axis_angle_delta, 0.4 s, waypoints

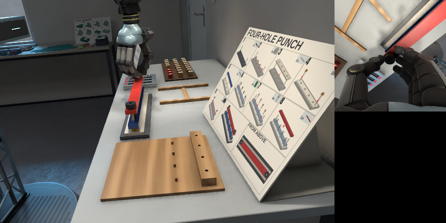R 601 151 117, 1 1 -100, -68 -73 -1, 29, tips 0 -27 176, 30 19 177, 0 25 179, -30 20 177. Base. Camera 768 -801 360, -6 91 -40, 100 4 -8

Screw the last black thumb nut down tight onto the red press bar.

position: -0.1 0.0 0.3; rotation: -0.01 0.00 1.00 30.2; gripper: 3.8; thumb: 0.0 -0.4 -0.1; index: 0.0 0.9 0.1; middle: 0.0 0.4 -0.1; ring: 0.0 0.8 0.1
base: 0.0 0.0 0.0
